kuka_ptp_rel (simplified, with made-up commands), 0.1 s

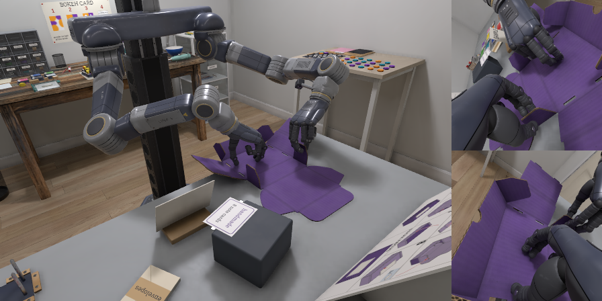R joints 20 65 -64 74 77 -73 -32, 536 7 17, 1 1 -100, 25 97 1, 51, tips 16 14 123, 24 81 125, 6 79 125, -9 41 64, -21 40 58. L joints 25 76 -59 44 97 -82 -81, 635 137 52, 18 -10 -98, 2 100 -9, 12, tips 15 -33 124, 24 -59 126, 6 -61 125, -10 -40 66, -21 -39 60. Torso joints 445. Base. Camera 1104 -466 473, -71 50 -50, 60 80 -5

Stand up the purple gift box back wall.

R: GRIP(50.0)
L: PTP_REL {A1 0.02, A2 -0.10, A3 -0.02, A4 0.09, A5 -0.04, A6 0.06, A7 0.01}
L: GRIP(4.8)
L: SET_thumb({thumb_x 0.0, thumb_y -1.4, thumb_z 0.0})
L: SET_index({index_x 0.0, index_y 1.5, index_z 0.0})
L: SET_middle({middle_x 0.0, middle_y 1.2, middle_z 0.0})
